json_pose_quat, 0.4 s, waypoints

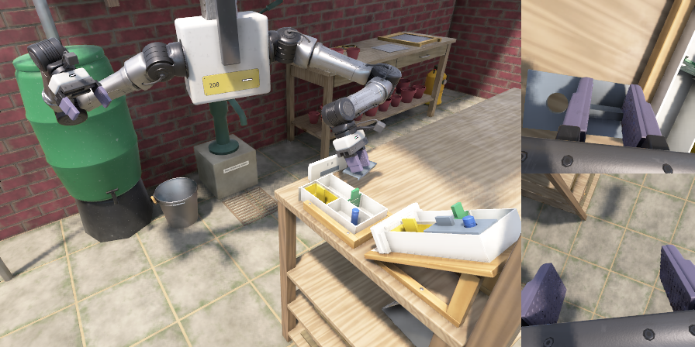R 273 -447 307, 49 42 -76, 68 -73 4, 94. L 526 271 83, 46 23 -86, 46 -89 0, 31. Base. Camera 1256 -259 624, -81 24 -54, 32 95 -6
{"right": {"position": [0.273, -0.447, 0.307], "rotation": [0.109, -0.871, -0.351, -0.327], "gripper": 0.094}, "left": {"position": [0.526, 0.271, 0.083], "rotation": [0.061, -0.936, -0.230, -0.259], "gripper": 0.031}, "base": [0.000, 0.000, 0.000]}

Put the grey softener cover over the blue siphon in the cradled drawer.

{"left": {"position": [0.544, 0.252, 0.124], "rotation": [0.028, -0.958, -0.109, -0.264], "gripper": 0.001}}
